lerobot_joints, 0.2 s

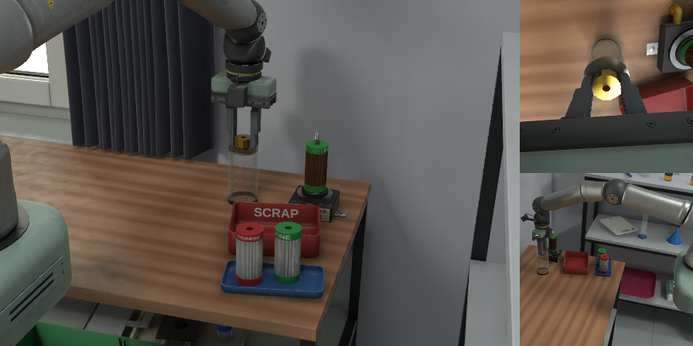R joints 3 76 -14 44 15 62 -12, 741 -97 827, -1 0 -100, -3 -100 0, 31. Torso joints 580. Base. Camera -535 -497 1336, 88 25 -40, 28 -96 2
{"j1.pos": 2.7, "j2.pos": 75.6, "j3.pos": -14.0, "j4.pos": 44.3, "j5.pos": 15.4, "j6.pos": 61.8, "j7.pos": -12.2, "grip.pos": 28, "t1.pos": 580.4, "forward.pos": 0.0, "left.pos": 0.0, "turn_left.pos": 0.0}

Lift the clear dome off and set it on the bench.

{"j1.pos": 2.8, "j2.pos": 75.8, "j3.pos": -14.0, "j4.pos": 44.1, "j5.pos": 15.4, "j6.pos": 61.7, "j7.pos": -12.4, "grip.pos": 0, "t1.pos": 580.3, "forward.pos": -0.1, "left.pos": 0.0, "turn_left.pos": 0.0}
